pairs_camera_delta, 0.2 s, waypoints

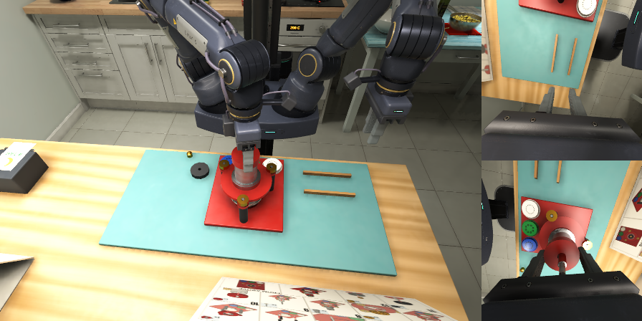R 11 -12 618, 3 68 73, 13 72 -68, 65. L 308 -64 626, 3 68 73, 3 -73 68, 28. Base. Camera 1495, -3 -68 -73

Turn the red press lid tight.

R: position x=+0 y=+0 z=-1 rotation rx=+0.9 ry=+21.1 rz=+22.9 grip=-13 | L: position x=+0 y=+0 z=+0 | base forward=+0 left=+0 turn_left=+0.0
